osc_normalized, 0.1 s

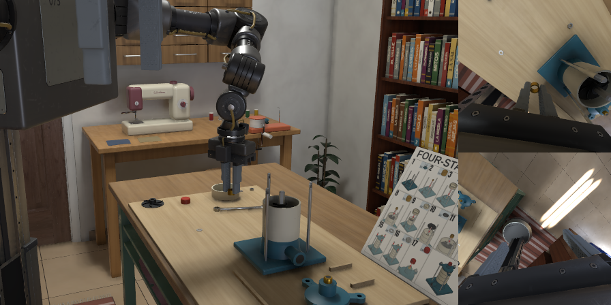R 426 -435 536, 0 0 -100, 0 -100 0, 110. L 366 290 169, 0 0 -100, 92 -38 0, 18. Base. Camera 622 -880 579, -21 94 -26, 98 22 0

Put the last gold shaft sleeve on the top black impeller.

[0.000, 0.000, 0.000, 0.000, 0.000, 0.000, -1.00, 0.128, -0.028, 0.065, 0.000, 0.002, -0.010, 0.71, 0.000, 0.000, 0.000]
